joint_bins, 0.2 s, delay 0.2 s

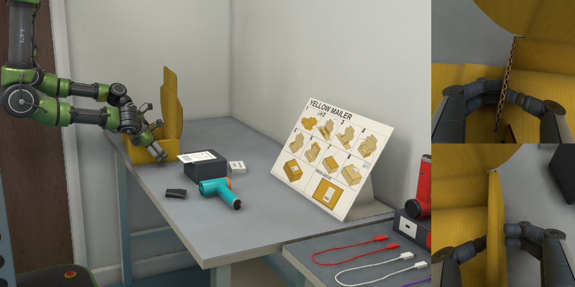R joints -4 -16 94 52 -47 60, 481 -139 820, 61 -3 -79, -10 -99 -4, 5, tips 0 -14 125, 12 8 128, -12 8 128. L joints -3 -5 83 54 -58 49, 536 117 813, 61 -8 -79, -13 -99 0, 0, tips 0 5 126, 12 -8 130, -12 -10 130. Torso joints 732. Base. Camera -81 -1746 1429, 41 86 -31, 90 -43 0

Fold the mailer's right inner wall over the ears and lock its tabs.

120 131 131 104 127 155 0 128 128 129 128 129 129 128 128 129 128 128 128 128 128 128 1 128 128 128 128 128 128 128 128 128 128 128 128 128
